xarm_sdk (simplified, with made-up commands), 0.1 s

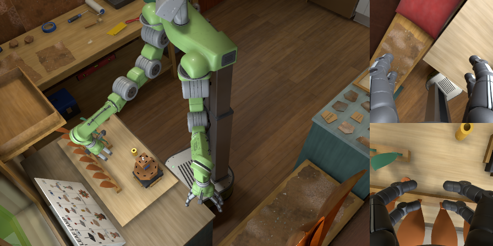R 548 9 116, -21 -9 -97, -41 91 1, 40, tips 18 -30 136, 18 26 129, -18 26 129, -18 -27 129. L 237 535 189, 9 18 -98, 77 -64 -5, 126, tips 18 74 147, 18 -74 147, -18 -74 147, -18 74 147. Base. Camera 502 1039 1540, -23 -56 -80, -88 46 -6
right.set_servo_cartesian([548.0, 9.4, 115.8, 179.5, -13.3, -155.6])
right.set_gripper_position(271)
right.move_thumb(18.2, -30.2, 136.2)
right.move_index(18.4, 26.0, 129.4)
right.move_middle(-18.4, 25.9, 129.2)
right.move_ring(-18.4, -26.7, 129.4)
left.set_servo_cartesian([236.8, 535.2, 188.8, -176.9, -11.3, 49.6])
left.set_gripper_position(850)
left.move_thumb(18.4, 74.0, 146.6)
left.move_index(18.4, -74.1, 146.5)
left.move_middle(-18.4, -74.1, 146.5)
left.move_ring(-18.4, 74.1, 146.5)
base.move(0.0, 0.0, 0.0)

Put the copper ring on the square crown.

right.set_servo_cartesian([558.2, -27.6, 81.4, 179.9, -12.9, -157.4])
right.set_gripper_position(295)
right.move_thumb(18.2, -30.1, 131.8)
right.move_index(18.4, 28.4, 130.5)
right.move_middle(-18.4, 28.7, 130.4)
right.move_ring(-18.4, -28.9, 130.1)
left.set_servo_cartesian([236.5, 535.2, 188.9, -176.9, -11.3, 49.6])
